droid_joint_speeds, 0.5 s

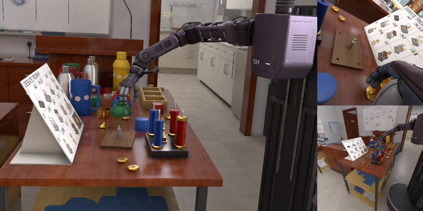R joints 72 82 -98 85 116 -32 -42, 455 -422 874, 0 0 -100, 89 46 0, 49, tips 13 8 104, 20 70 105, 5 71 105, -8 34 55, -18 33 50. Torso joints 682. Base. Camera 1051 1065 1245, -43 -87 -23, -90 43 5

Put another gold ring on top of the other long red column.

[-0.53, -0.17, 0.22, -0.87, 1.01, -0.16, -1.13, 0.38, 0.000, 0.000, 0.000, 0.000, 0.000, 0.000, 0.000, 0.000, 0.000, 0.000, 0.000, 0.000, 0.000, 0.000, 0.000, 0.000, 0.000, 0.000, 0.000]
